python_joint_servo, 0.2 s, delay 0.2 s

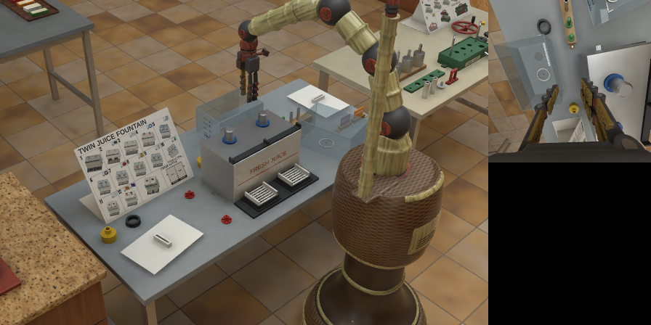R joints -9 22 25 77 1 57 -74, 668 103 261, -1 1 -100, -99 14 1, 49. Torso joints 192. Base. Camera -990 1608 1616, 59 -53 -61, -66 -75 1
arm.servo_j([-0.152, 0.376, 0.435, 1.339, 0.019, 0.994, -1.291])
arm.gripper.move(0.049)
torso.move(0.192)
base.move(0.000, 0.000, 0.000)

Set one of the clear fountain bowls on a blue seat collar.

arm.servo_j([-0.128, 0.542, 0.430, 1.212, 0.005, 0.946, -1.443])
arm.gripper.move(0.026)
